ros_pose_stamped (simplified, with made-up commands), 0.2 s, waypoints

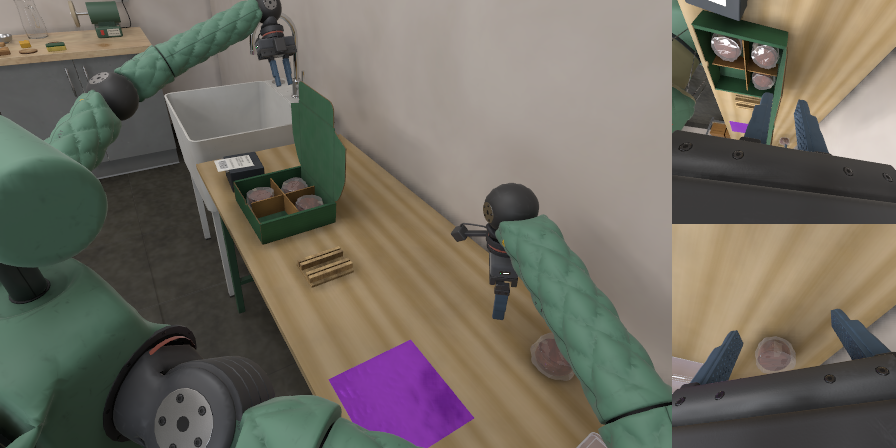R 552 -569 114, 2 -16 -99, 99 14 0, 102. L 945 159 316, -25 -38 -89, 80 -60 3, 26. Base. Camera -87 -479 702, 73 31 -61, 42 -91 3
right_pose: {position: {x: 0.5522, y: -0.5687, z: 0.1137}, orientation: {x: 0.655, y: 0.751, z: -0.054, w: 0.064}}
right_gripper: {position: 0.1016}
left_pose: {position: {x: 0.9453, y: 0.1592, z: 0.3162}, orientation: {x: 0.870, y: 0.434, z: -0.203, w: 0.116}}
left_gripper: {position: 0.0264}
base: {forward: 0.0000, left: 0.0000, turn_left: 0.000}

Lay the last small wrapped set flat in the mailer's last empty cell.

right_pose: {position: {x: 0.5313, y: -0.6672, z: 0.1048}, orientation: {x: 0.663, y: 0.743, z: -0.059, w: 0.066}}
left_pose: {position: {x: 0.9454, y: 0.1597, z: 0.3162}, orientation: {x: 0.870, y: 0.433, z: -0.203, w: 0.117}}
base: {forward: 0.0001, left: 0.0001, turn_left: 0.000}
